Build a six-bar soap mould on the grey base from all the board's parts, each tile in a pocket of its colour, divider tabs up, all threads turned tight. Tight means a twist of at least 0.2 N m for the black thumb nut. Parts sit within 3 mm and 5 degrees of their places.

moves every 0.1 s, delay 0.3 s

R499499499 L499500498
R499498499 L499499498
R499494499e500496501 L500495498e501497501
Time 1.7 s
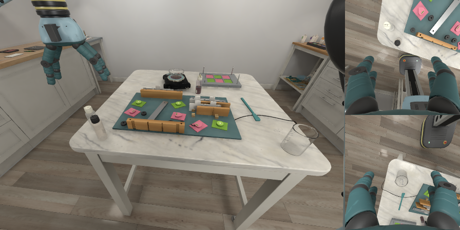C537 R615536309500600500402500480112t519434631i519566631m481566631r481434631e546496280 L433534343500600500598500520112t519566631i519434631m481434631r481566631e429510273 E489537

R500489498e500490501 L500490498e501491501
R500483498e500483501 L500483498e500484501
R500478498e500478501 L499478498e500479501
R499472499e500474501 L499472498e503477503
R499467499e501472500 L499468498e507478506
R499467499e501472500 L500467498e507478506
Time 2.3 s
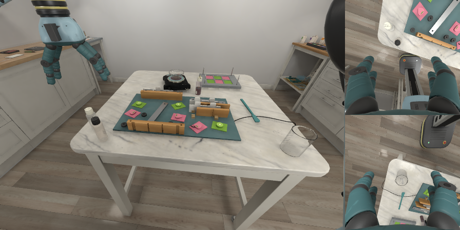C537 R615535309500600500402500480112t519434631i519566631m481566631r481434631e546496280 L434533342500600500598500520112t519566631i519434631m481434631r481566631e429510273 E489537

R500468498e501472500 L500468498e506478505
R500470498e501473501 L500470498e504476503
R499471498e500473501 L499472498e503475502
R499472499e500473501 L499474498e500473501
R499472499e500473501 L499473498e500474501
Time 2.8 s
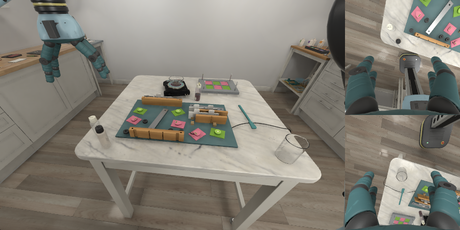C537 R615534309500600500402500480112t519434631i519566631m481566631r481434631e546496279 L434532342500600500598500520112t519566631i519434631m481434631r481566631e431512274 E489537

R499471499e500473501 L499472498e501474502
R499471499e500473501 L499471498e502475502
R500472498e500473501 L500473498e500473501
R500472498e500473501 L500473498e500473501
R499472498e500473501 L499472498e500473501
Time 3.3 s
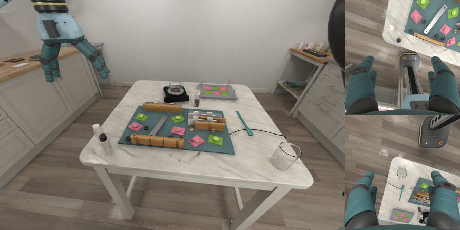C537 R615534309500600500402500480112t519434631i519566631m481566631r481434631e546496279 L433532343500600500598500520112t519566631i519434631m481434631r481566631e431512274 E489537

R499471499e500472501 L499472497e501473501
R499471499e500473501 L499472497e501474502
R499472499e500473501 L500473498e500474501
R499472498e500473501 L500472498e500474501
R499472498e500472501 L499473498e500473501
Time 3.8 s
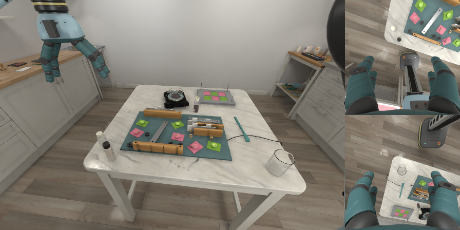C537 R615534309500600500402500480112t519434631i519566631m481566631r481434631e546496279 L433532343500600500598500520112t519566631i519434631m481434631r481566631e431512274 E489537

R499471498e500472501 L499472498e501473501
R500471499e500472501 L499472497e500473501
R500471499e500473501 L500472497e500473501
R500474499e500473501 L499475497e497471499
R499479498e498474501 L499479498e493469496
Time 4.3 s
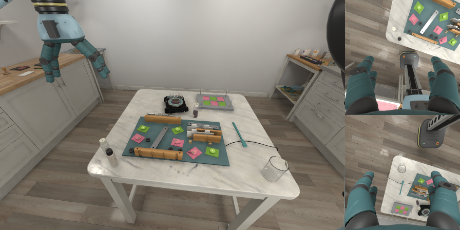C537 R615534309500600500402500480112t519434631i519566631m481566631r481434631e546496279 L433532343500600500598500520112t519566631i519434631m481434631r481566631e431512274 E489537

R499485498e498481501 L499485498e494477497
R499490498 L499491497
hold
hold
L500499498
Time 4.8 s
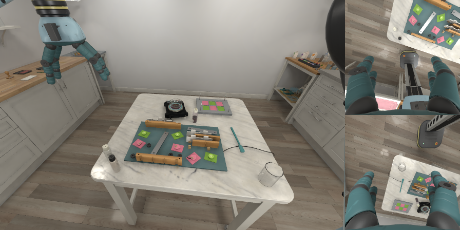C537 R615536309500600500402500480112t519434631i519566631m481566631r481434631e546496280 L433534343500600500598500520112t519566631i519434631m481434631r481566631e429511273 E489537

hold
hold
hold
B501499501
B505494506
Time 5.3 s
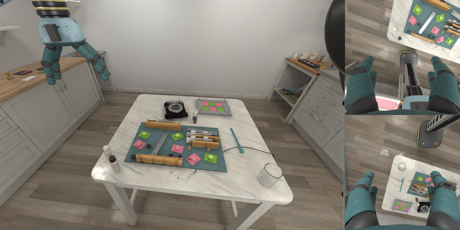C537 R615536309500600500402500480112t519434631i519566631m481566631r481434631e546496279 L434534343500600500598500520112t519566631i519434631m481434631r481566631e429510273 E489537

B512487514
R501501502 B520480523
B528473531
B534467538
B539462543
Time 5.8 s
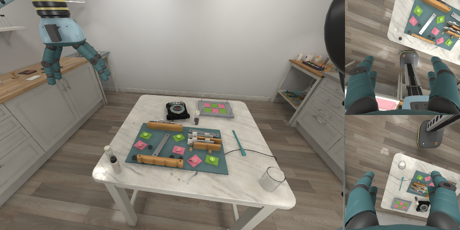C537 R615535310500600500402500480112t519434631i519566631m481566631r481434631e546496280 L434534343500600500598500520112t519566631i519434631m481434631r481566631e430511274 E489537

B543459547
B546457551
B548455553
B548454554
B547455553
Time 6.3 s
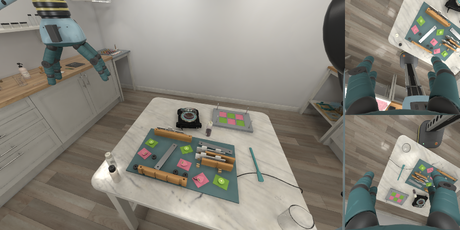C537 R615536310500600500402500480112t519434631i519566631m481566631r481434631e545496276 L433534343500600500598500520112t519566631i519434631m481434631r481566631e428511272 E489537

B545457551
B543459547
B538463542
B532468536
B526474530
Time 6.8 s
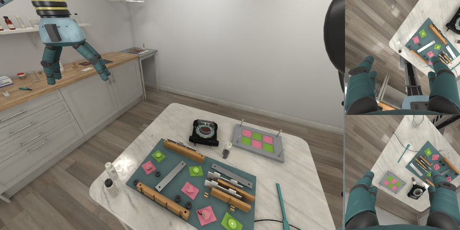C537 R614536309500600500402500480112t519434631i519566631m481566631r481434631e544496276 L433534342500600500598500520112t519566631i519434631m481434631r481566631e427510271 E489537

B519481522
B512488514
hold
hold
hold
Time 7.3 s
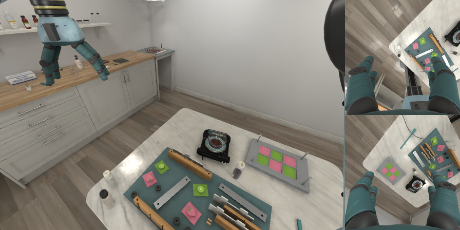C537 R614536308500600499402500480112t519434631i519566631m481566631r481434631e544496277 L433533342500600500598500520112t519566631i519434631m481434631r481566631e428510270 E489537

hold
hold
hold
hold
hold
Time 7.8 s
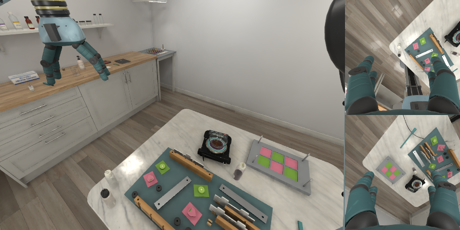C537 R615535309500600500402500480112t519434631i519566631m481566631r481434631e546496280 L434533343500600500598500520112t519566631i519434631m481434631r481566631e429510273 E489537

hold
hold
hold
hold
hold
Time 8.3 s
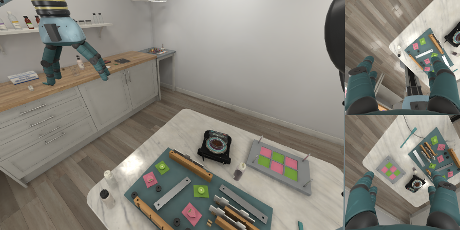C537 R615536309500600500402500480112t519434631i519566631m481566631r481434631e546496280 L434533342500600500598500520112t519566631i519434631m481434631r481566631e429510273 E489537

E491502
E468508
E436517
E409524
E398527
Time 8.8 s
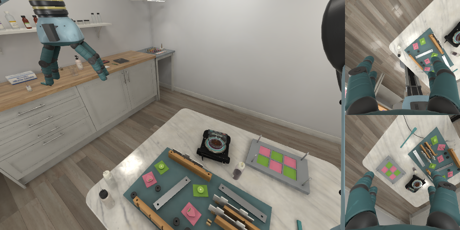C537 R613536311500600500402500478112t519434631i519566631m481566631r481434631e545496280 L431534341500600500598500522112t519566631i519434631m481434631r481566631e428510271 E488538

E409524
E438516
hold
hold
hold
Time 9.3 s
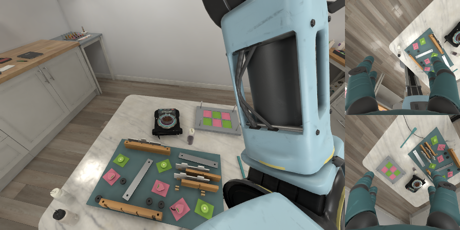C544 R564533355500600500422500437112t519434631i519566631m481566631r481434631e516493297 L388531302500600500578500563112t519566631i519434631m481434631r481566631e416508238 E461544

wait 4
R501500498
R504503497498500498500
R509508496495500495500
R515514494491500492500
R521519492486500489500e494515523
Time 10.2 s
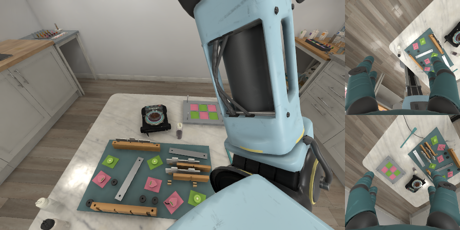C545 R555533360500600500427500432112t519434631i519566631m481566631r481434631e511493299 L383530294500600500573500568112t519566631i519434631m481434631r481566631e416507232 E457546

R528522489482501486500e493521529
R535524485477501483500e492527534
R541523480473501480500e493533537
R545519475468501477500e493539540
R549512470464502475500e495547542
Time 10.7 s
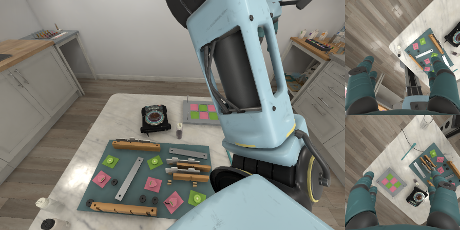C545 R563540357514598483427498432112t519434631i519566631m481566631r481434631e510497305 L383531294500600500573500568112t519566631i519434631m481434631r481566631e416507232 E457546

R550503466459503473500e497555544
R549492464455505472500e501563543
R545478463451507471500e505570541
R537464466447510470500e511577537
R526450472444514469500e519581532
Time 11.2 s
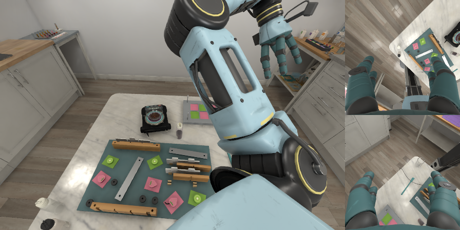C545 R583545345541569440423491437112t519434631i519566631m481566631r481434631e508513321 L383530294500600500573500568112t519566631i519434631m481434631r481566631e416507232 E457546

R511439481442519467500e526584526
R494433494442523466500e533585517
R475432510442528464500e541585509
R457438526444533462500e549581501
R441450543447537458500e557575493
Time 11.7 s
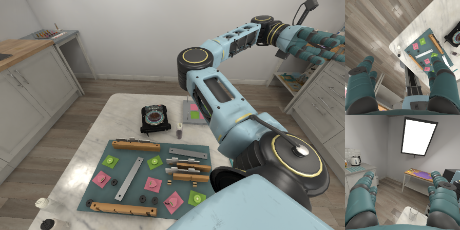C545 R595526333539489409408487463112t519434631i519566631m481566631r481434631e513543336 L383530294500600500573500568112t519566631i519434631m481434631r481566631e416507231 E457546

R429469557452540454500e562566486
R421493569457542450500e567556480
R419519576462543446500e569545475
R422546578468541442500e570534471
R431571575473538438500e569522469
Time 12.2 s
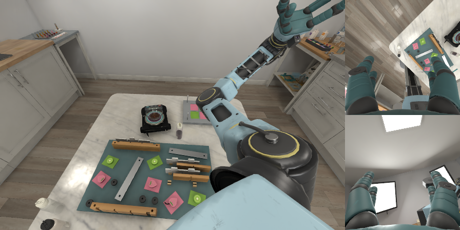C545 R573503348471424442405531506112t519434631i519566631m481566631r481434631e533574337 L383530293500600500573500568112t519566631i519434631m481434631r481566631e415507231 E457546

R445593569479534435500e566510469
R462608559483529433500e562500471
R480617548487523432500e557491473
R498620535489517433500e551484477
R515617523490511434500e545478480
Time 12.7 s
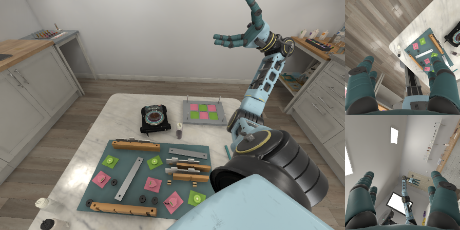C545 R542527381405468504469593518112t519434631i519566631m481566631r481434631e560588326 L383531293500600500573500568112t519566631i519434631m481434631r481566631e415507232 E457546

R529610512491505437500e538474484
R539599503492501440500e531473488
R546585496492497444500e524473492
R549572492492495449500e519474495
R548558489492493454500e514475498
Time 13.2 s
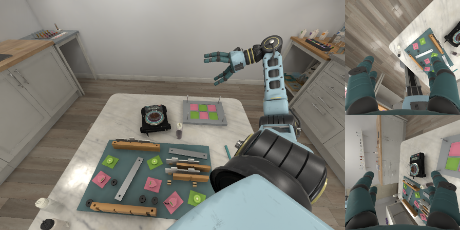C545 R545577395420557520558581503112t519434631i519566631m481566631r481434631e580582316 L383531294500600500573500568112t519566631i519434631m481434631r481566631e415507232 E457546

R546546488493492460500e511478499
R541535488493492466500e507481501
R536526490494493472500e505484501
R529518491495494478500e503487502
R521512493496495484500
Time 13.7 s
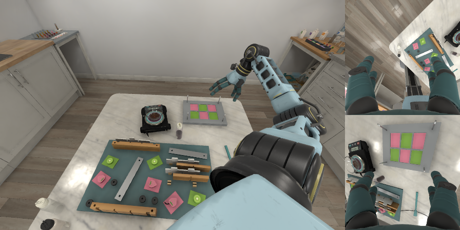C545 R565606392473596507596527504112t519434631i519566631m481566631r481434631e588572313 L383531294500600500573500568112t519566631i519434631m481434631r481566631e415507232 E457546

R513507495498497490500
R507503496499498494500
hold
hold
hold
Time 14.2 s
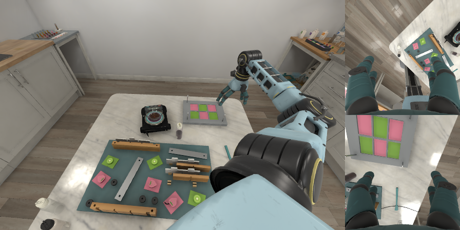C545 R576613389499600500599501510112t519434631i519566631m481566631r481434631e590568314 L383531294500600500573500568112t519566631i519434631m481434631r481566631e415507231 E457546

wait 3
R499498497
hold
hold
R500498498
hold
hold
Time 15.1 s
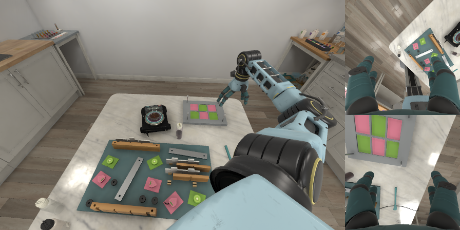C545 R576613389500600500599500511112t519434631i519566631m481566631r481434631e590568314 L383531294500600500573500568112t519566631i519434631m481434631r481566631e415507231 E457546

R502488499t500505500i500495500m500495500r500505500 L499502484500501500500
R504483499500501501500 L498504469500502500500e479485455
R505503499t500505500i500495500m500495500r500505500 L497507450500503500500e470484432
R504531498t500504500i500496500m500496500r500504500 L496508436501505500500
R503553499t500505500i500496500m500496500r500504500 L496509429501506500500e471499421
R503559499t500504500i500496500m500496500r500504500 L497510428500506500500e476507424
R502551500t500504500i500496500m500496500r500504500 L497510428500506499500
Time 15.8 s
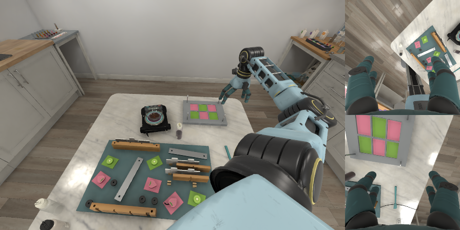C545 R577610389499600500599501510106t519439631i519561631m481561631r481439631e590567313 L382532286500600499574501567112t519566631i519434631m481434631r481566631e409503219 E457546

R501538499t500504500i500496500m500496500r500504500 L497511428499505499500
R500522499t500504500i500496500m500496500r500504500 L496511427499505499500e485530435
Rt500504500i500496500m500496500r500504500 L495511426499505499500
Rt500504500i500496500m500496500r500504500 L495511426499505499500
Rt500504500i500496500m500496500r500504500 L494511426499505500500e498539446
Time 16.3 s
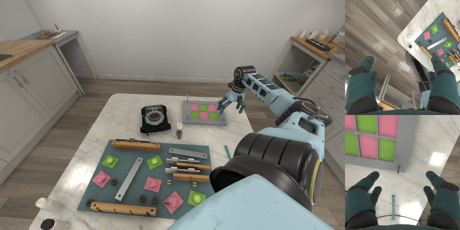C545 R578631390499600499599501510093t519446631i519555631m481555631r481445631e589570314 L380536258499600501579500561112t519566631i519434631m481434631r481566631e400505187 E457546

Rt500504500i500496500m500496500r500504500 L495511433499505500500e507530451
Rt500504500i500496500m500496500r500504500 L497508453e509518466
Rt500504500i500496500m500496500r500504500
Rt500504500i500496500m500496500r500504500 L500501490
Rt500504500i500496500m500496500r500504500
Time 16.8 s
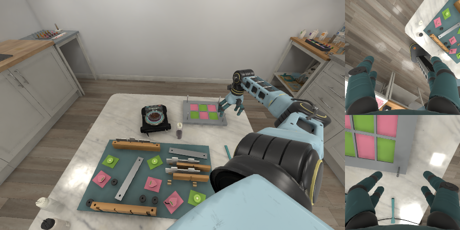C545 R578634390499600500599501510082t519452631i519550631m481550631r481450631e589571314 L378541229499600501584500555112t519566631i519434631m481434631r481566631e398521162 E457546

Rt500504500i500496500m500496500r500504500
Rt500505500i500496500m500496500r500504500
Rt500505500i500496500m500496500r500504500
Rt500505500i500496500m500496500r500504500
Rt500505500i500496500m500496500r500504500
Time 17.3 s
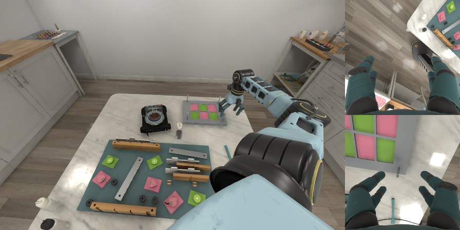C545 R578634390499600500599501510071t519458631i519544631m481544631r481456631e589570314 L378542223500600500584500554112t519566631i519434631m481434631r481566631e399522158 E457546

Rt500505500i500495500m500495500r500505500
Rt500505500
Rt500505500i500495500m500495500r500505500
Rt500505500i500495500m500495500r500505500
Rt500505500i500495500m500495500r500505500
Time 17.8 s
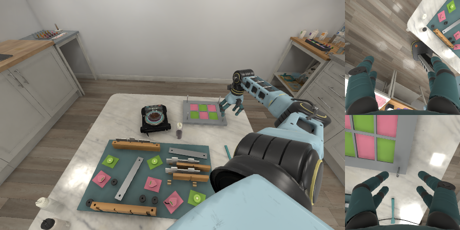C545 R578634390499600500599501510058t519465631i519539631m481539631r481461631e589571314 L378542222500600500584500554112t519566631i519434631m481434631r481566631e399522158 E457546

Rt500505500i500495500m500495500r500505500
Rt500506500i500495500m500495500r500505500
Rt500506500i500494500m500494500r500506500
Rt500506500i500494500m500494500r500506500
Rt500506500i500494500m500494500r500506500
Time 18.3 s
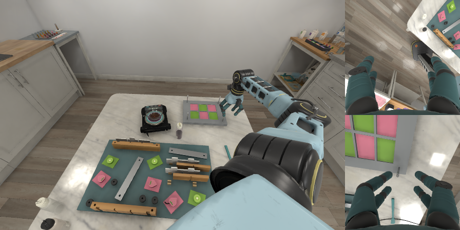C545 R578634390499600500599501510044t519473631i519532631m481532631r481468631e589571314 L378542222500600500584500554112t519566631i519434631m481434631r481566631e399522158 E457546

Rt500506500i500494500m500494500r500506500
Rt500506500i500494500m500494500r500506500
Rt500506500i500494500m500494500r500506500
Rt500506500i500494500m500494500r500506500
Rt500506500i500494500m500494500r500506500
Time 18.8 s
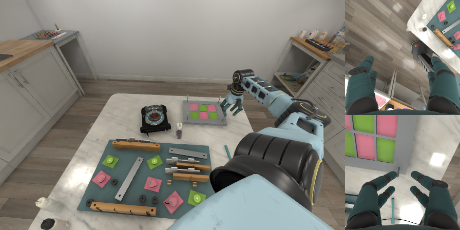C545 R578634390499600500599501510026t519482631i519524631m481524631r481476631e589571314 L378542222500600500584500554112t519566631i519434631m481434631r481566631e399522158 E457546

Rt500506500i500494500m500494500r500506500
Rt500506500i500494500m500494500r500506500
Ri500494500m500494500r500506500
Ri500494500m500494500r500506500
Ri500494500m500494500r500506500
